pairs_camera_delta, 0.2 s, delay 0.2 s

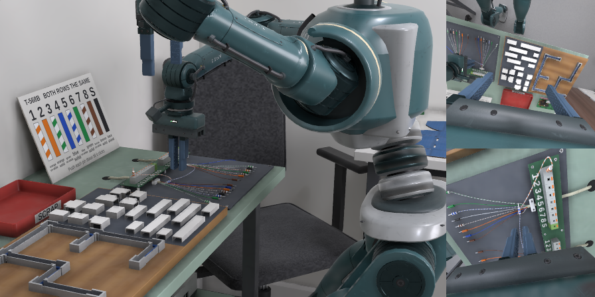R -102 36 1695, -3 96 28, -91 -14 39, 11. L -110 -156 1353, 0 96 29, -35 27 -90, 110. Base. Camera 1376, 1 -96 -29

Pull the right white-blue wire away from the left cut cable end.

R: position x=+8 y=+6 z=+11 rotation rx=-2.8 ry=+12.7 rz=+5.2 | L: position x=+0 y=+0 z=+0 | base forward=+0 left=+0 turn_left=+0.0
